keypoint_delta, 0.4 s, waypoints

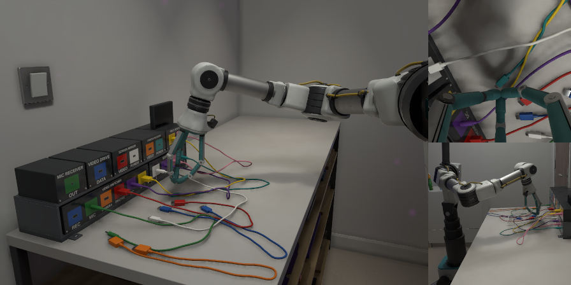R -109 339 909, -31 95 -2, 30 8 -95, 0, tips 0 -4 199, 6 4 199, -5 4 200. Base. Camera 393, 0 25 97, 100 1 0

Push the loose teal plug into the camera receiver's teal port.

R497523504512503497515503498t500503499i498499499m505497498 B500500500
